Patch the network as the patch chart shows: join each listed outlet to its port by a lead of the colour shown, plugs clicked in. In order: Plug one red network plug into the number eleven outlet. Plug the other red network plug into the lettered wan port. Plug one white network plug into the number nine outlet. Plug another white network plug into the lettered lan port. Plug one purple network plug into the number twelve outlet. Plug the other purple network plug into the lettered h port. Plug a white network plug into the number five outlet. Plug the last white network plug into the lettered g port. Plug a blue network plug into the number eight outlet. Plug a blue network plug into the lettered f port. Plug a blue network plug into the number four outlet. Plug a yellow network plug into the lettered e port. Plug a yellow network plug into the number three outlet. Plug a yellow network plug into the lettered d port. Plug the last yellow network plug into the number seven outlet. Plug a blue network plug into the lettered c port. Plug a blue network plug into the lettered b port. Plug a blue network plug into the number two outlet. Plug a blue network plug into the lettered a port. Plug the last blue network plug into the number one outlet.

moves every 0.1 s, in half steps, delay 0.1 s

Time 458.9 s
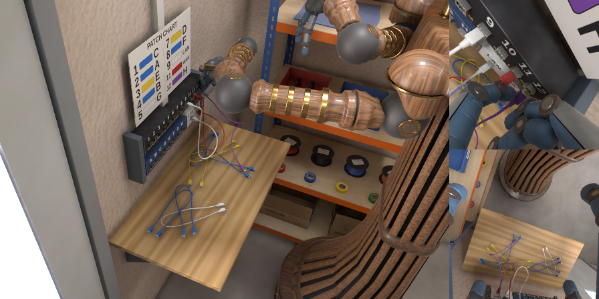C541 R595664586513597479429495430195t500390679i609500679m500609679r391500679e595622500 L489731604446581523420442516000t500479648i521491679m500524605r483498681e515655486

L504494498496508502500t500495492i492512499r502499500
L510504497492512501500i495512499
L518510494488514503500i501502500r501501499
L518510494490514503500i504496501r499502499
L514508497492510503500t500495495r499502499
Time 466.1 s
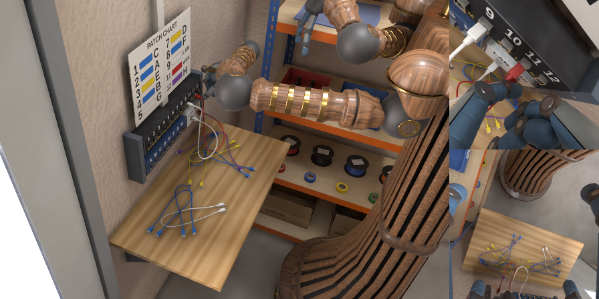C541 R595664586513597479429495430195t500390679i609500679m500609679r391500679e595622500 L493735602447582521424443532000t500479646i517500679m500524605r481500679e515654487

L506494499
L512488497
L518482494500502500500t500495495
L523478492498506500500t500495496
L527476492492510503500t500495496
L531474489488514501500i500501500
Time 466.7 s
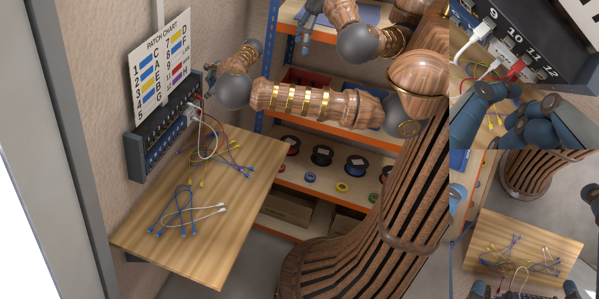C541 R595664586513597479429495430195t500390679i609500679m500609679r391500679e595622500 L496732601448582522425443534000t500479648i517499679m500525604r481500679e515652485

L533476489484520501500t500495492
L533480489482526502500e502466500
L533484489480528502500t500495492e502466500
L533484487478530502500e505466506
L533484487478530502500
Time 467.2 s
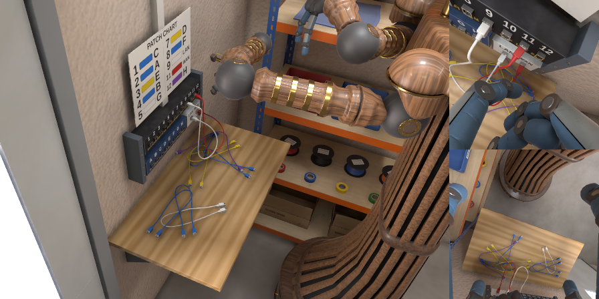C541 R595664586513597479429495430195t500390679i609500679m500609679r391500679e595621500 L504726597450584520436448557000t500479646i517500679m500524604r481500679e515642485

L533484489480530500500t500495495
L533484489480530500500
L533484487480530500500t500495495
L533488489480530500500t500495496
L531492489482530500500t500495495
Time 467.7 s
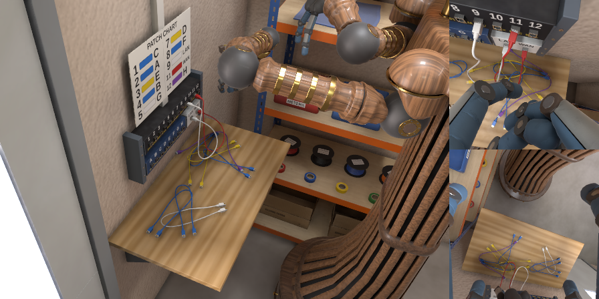C541 R595664586513597479429495430195t500390679i609500679m500609679r391500679e595621500 L513722593455587518457461582000t500479648i517500679m500525604r481500679e517633485

L527500490482530502500t500495492
L525508488482532500500t500495492
L523516490482532500500t500495492
L519524490482530500500
L519528490482532500500
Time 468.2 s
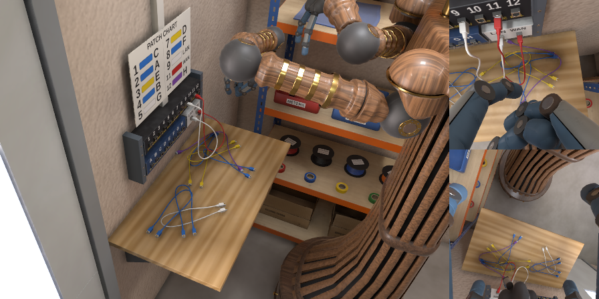C541 R595664586513597479429495430195t500390679i609500679m500609679r391500679e595621500 L520724590459590515485477596000t500479646i517500679m500524605r480500679e517630485

L519528490484532499500t500495495
L521528490484532497500
L521528490484532497500t500495495
L519528488484532499500t500495496
L517528488484532499500t500495495
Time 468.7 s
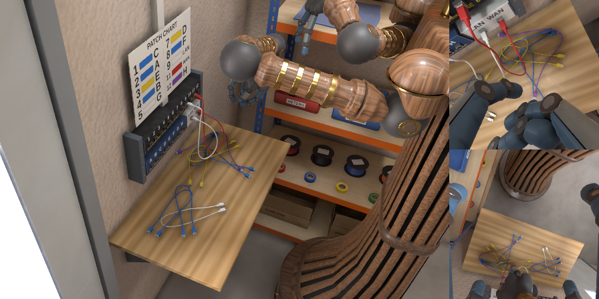C541 R595664586513597480429495430195t500390679i609500679m500609679r391500679e595621500 L525732587465593512516493599000t500479648i517500679m500525604r481500679e517631487

L517528490486532497500t500495492
L519528490486534497500t500495492
L519528488486534497500t500495492
L519530488486532497500
L519528490486532497500
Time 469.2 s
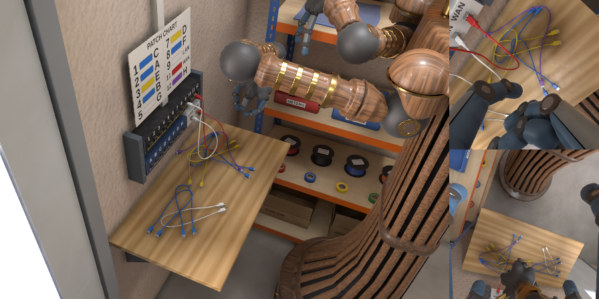C541 R595664586513597479429495430195t500390679i609500679m500609679r391500679e595621500 L529741583469595509546507588000t500479646i517500679m500524605r480500679e517632488

L519528490488534497500
L519528490488534497500t500495495
L519528490488534497500t500495496
L519528490488534497500t500495496
L519528488488534497500
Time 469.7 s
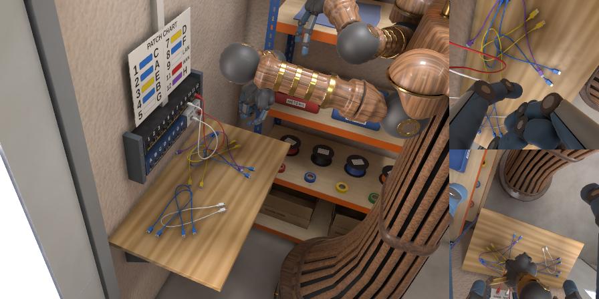C541 R595664586513597479429495430195t500390679i609500679m500609679r391500679e595621500 L534749580474596506573515567000t500479648i517500679m500525604r481500679e517635490

L519528488490534495500t500495492
L519530488490534495500
L519528490490534497500t500495492
L519528490490534497500
L519530490490534495500
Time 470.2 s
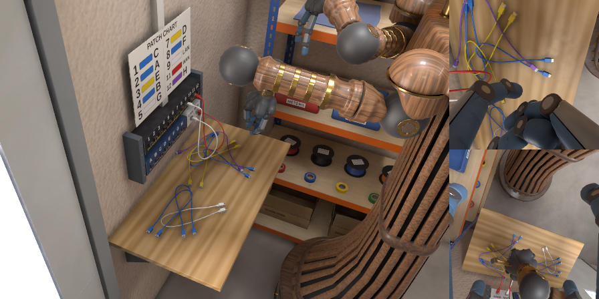C541 R595664586513597479429495430195t500390679i609500679m500609679r391500679e595621500 L539757577479598504590518541000t500479646i517500679m500524605r480500679e517637492

L519528490492534495500
L517528488492534495500t500495495
L517528488492534495500t500495496
L519528490492534495500t500495496
L519528488492534495500
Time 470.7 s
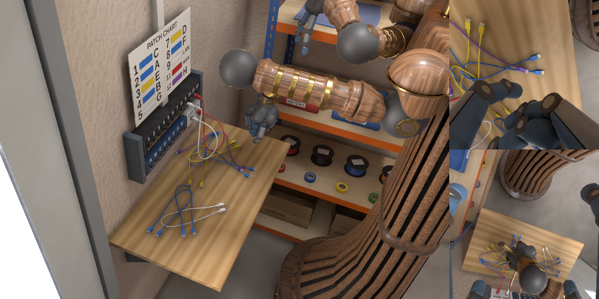C541 R595664586513597479429495430195t500390679i609500679m500609679r391500679e595621500 L544766574485599501599515504000t500479648i517500679m500525604r481500679e517641494

L519528490492534495500t500495492
L519528490493536495500
L519530488493536495500t500495492
L519528488493534495500
L519528490493534493500
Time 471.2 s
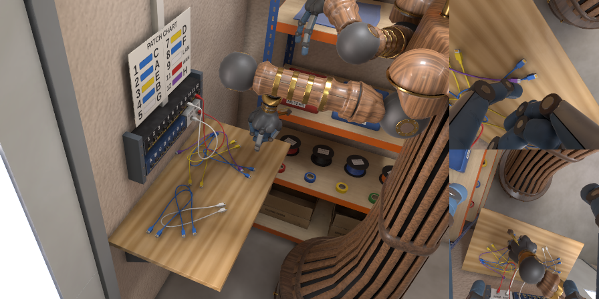C541 R595664586513597479429495430195t500390679i609500679m500609679r391500679e595621500 L548775571490599498595509469000t500479646i517500679m500524604r481500679e518645496

L519530490495534492500t500495495
L517528488495536494500
L517528488495536494500t500495495
L519528490495534492500t500495496
L519530490495534492500t500495495
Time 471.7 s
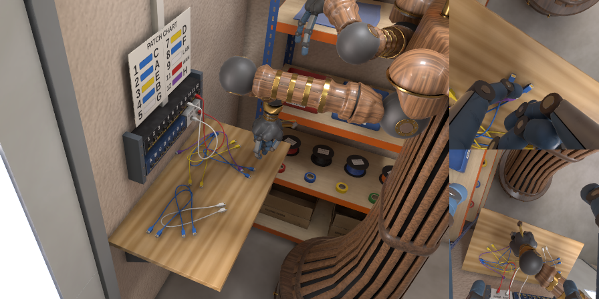C541 R595664586513597479429495430195t500390679i609500679m500609679r391500679e595621500 L553783567495600495579501439000t500479648i517500679m500525604r481500679e518649498

L519530488497536492500t500495492
L517528490497534492500t500495492
L506526495497530494500t500495492
L490526503497526494500
L469522513498520496500
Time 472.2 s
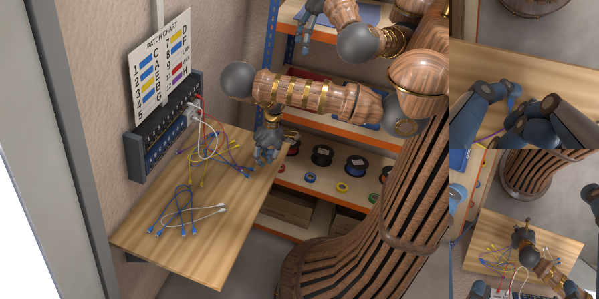C541 R595664586513597480429495430195t500390679i609500679m500609679r391500679e595621500 L557791565500600493555494417000t500479646i517500679m500524605r480500679e518654500

L450520521500514498500t500495495
L440516525
L440512525t500495495
L452506520500500500500t500495496
L469504515t500495495
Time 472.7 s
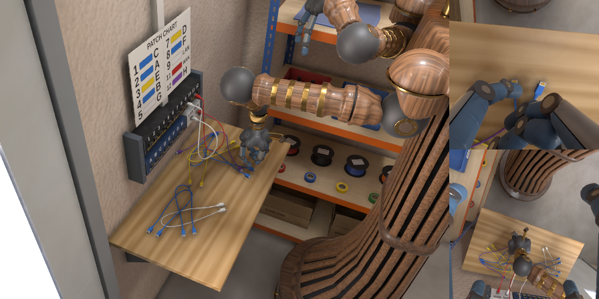C541 R594664586513597480429495430195t500390679i609500679m500609679r391500679e595621500 L543797570502600492545492411000t500479648i517500679m500525604r481500679e519659501

L487502507t500495492
Lt500495492
Lt500495492
hold
L502498502i503500500
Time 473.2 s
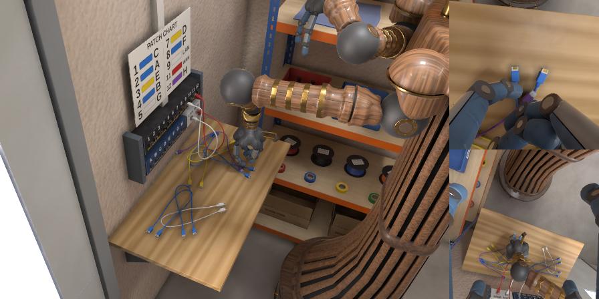C541 R595664586513597479429495430195t500390679i609500679m500609679r391500679e595621500 L539798572502600492545492411000t500479646i517500679m500524605r480500679e519660501

hold
Lt500495495
Lt500495496
Lt500495496
hold
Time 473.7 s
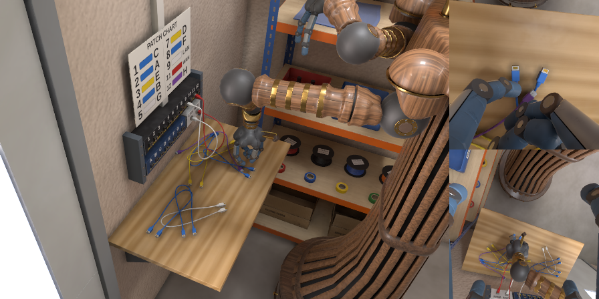C541 R595664586513597479429495430195t500390679i609500679m500609679r391500679e595621500 L539798572502600492545492411000t500479648i520500679m500525604r480500679e519660501

Lt500495491
Lt500495492
Lt500495492
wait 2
L494504501498498500500t500495495
L488510501494496499500
L482518502492494497500t500495495
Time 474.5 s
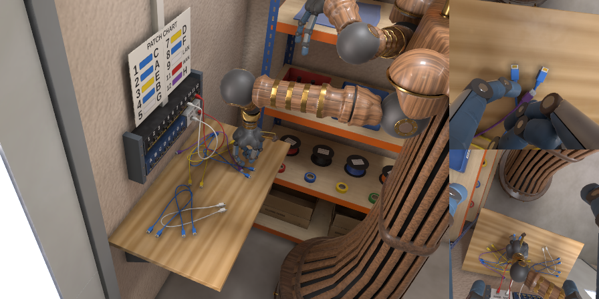C541 R595664586513597479429495430195t500390679i609500679m500609679r391500679e595621500 L537799572502600491546491412000t500479647i520500679m500525604r480500679e519660501

L478524502492494497500t500495495
L478526500494494497500
L482526500494496497500t500495492
L488520499496498498500
L498514500t500495492e504528500
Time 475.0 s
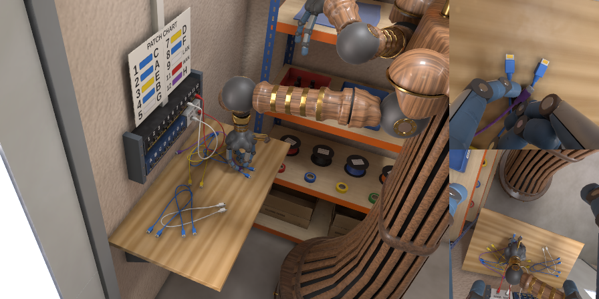C541 R594664586513597480429495430195t500390679i609500679m500609679r391500679e595621500 L532805572507599484549483415000t500479647i520500679m500524605r480500679e520668504

Le502520496
Lt500495494
Lt500495495
hold
Lt500495495
L502500500t500495496
L502502502498500500500t500495495
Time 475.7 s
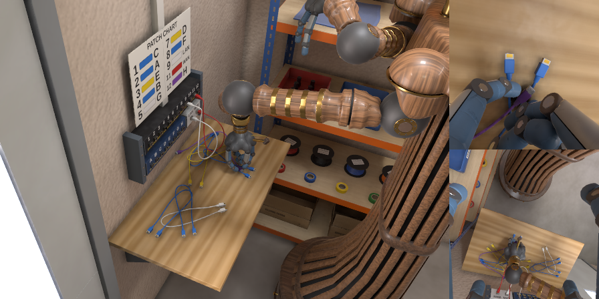C541 R595664586513597479429495430195t500390679i609500679m500609679r391500679e595621500 L532807572507598484550483415000t500479647i520500679m500525604r480500679e521671503

L502502502498498498500t500495492
L502502502498498498500t500495492
L502502502498500498500t500495492
hold
L502500500t500495494
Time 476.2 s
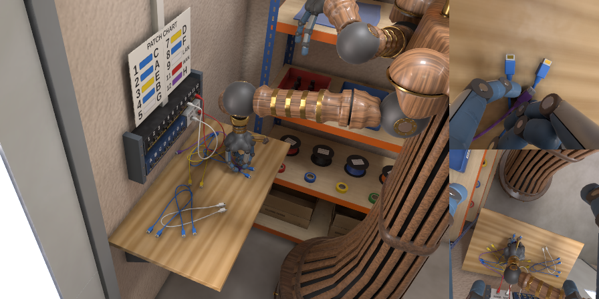C541 R595664586513597479429495430195t500390679i609500679m500609679r391500679e595621500 L531808572508598482550480416000t500479646i520500679m500524605r480500679e521672504

hold
Lt500495495
Lt500495495
Lt500495496i492500499r508500499
Lt500495495
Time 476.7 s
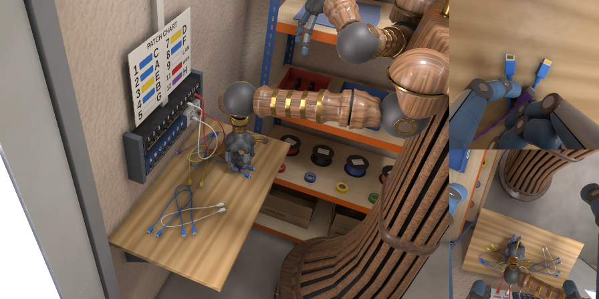C541 R595664586513597479429495430195t500390679i609500679m500609679r391500679e595621500 L531808572508598482550480416000t500479648i520500679m500524605r481500679e521673504

Lt500495492i492499499r508500499
Li492499499r508500499
Lt500495492i492498499r508501499
hold
Li492497498r509501497
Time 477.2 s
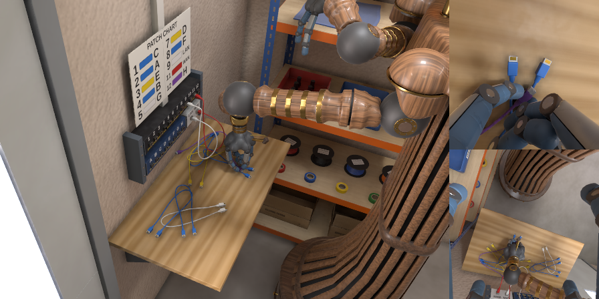C541 R595664586513597479429495430195t500390679i609500679m500609679r391500679e595621500 L531807572508598482550481415000t500479646i514501681m500524604r486500681e521672504

L502504500t500495494i490497496r513501494
Lt500495495i487496494r516501491
Lt500495495i484496491r516501491
hold
hold
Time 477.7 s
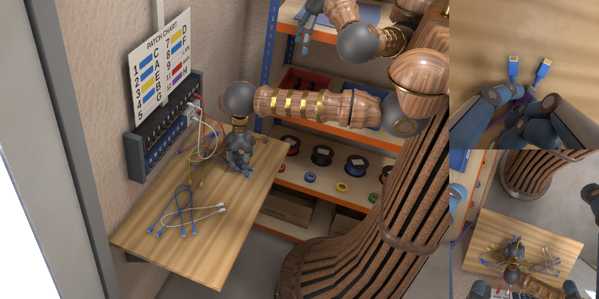C541 R595664586513597479429495430195t500390679i609500679m500609679r391500679e594621500 L531807572508598482550480415000t500479647i514500681m500524605r486500682e521672504

hold
Lt500495492i504500500r492500501
Li506500501
Lt500495493i508500501
Li508500502r492499500
Lt500495495i509499504
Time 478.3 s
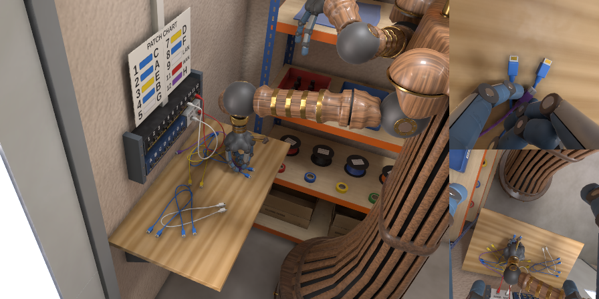C541 R595664586513597479429495430195t500390679i609500679m500609679r391500679e595621500 L531807572508598482550480415000t500479645i515501680m500524604r483500681e521672504

Lt500495495i504499503r492498500
hold
Lt500495496i496499500r504501498
Lt500495495i494499500
Lt500495492i493499499
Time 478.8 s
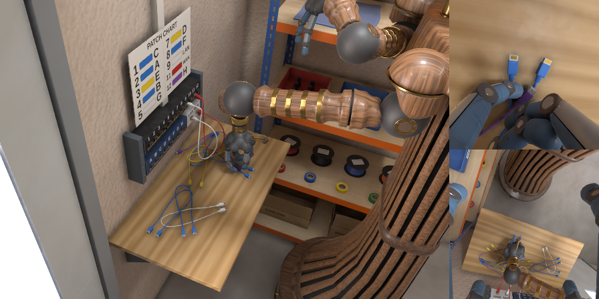C541 R595664586513597479429495430195t500390679i609500679m500609679r391500679e595621500 L531807572508598482550481415000t500479648i516501681m500524605r475499680e521672504

Lt500495492i497498500
Lt500495492i501498501
Lt500495493i507498502r501500500
L500502498498500500500i508497501r502499499
L500504500496500500500t500495494
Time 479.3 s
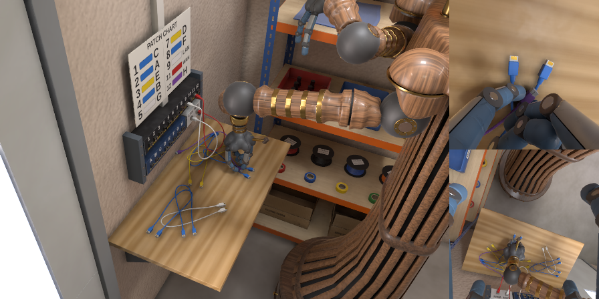C541 R595664586513597479429495430195t500390679i609500679m500609679r391500679e595621500 L532807572509598482550480415000t500479646i511501681m500524604r480500679e521672504

L502504502496500498500t500495495i508497501r501500500
L504502502494500499500t500495495i510497503
L504502500494500499500t500495495i512497505r499500500
Li507498504r499500500
L504504500t500495492i501499502
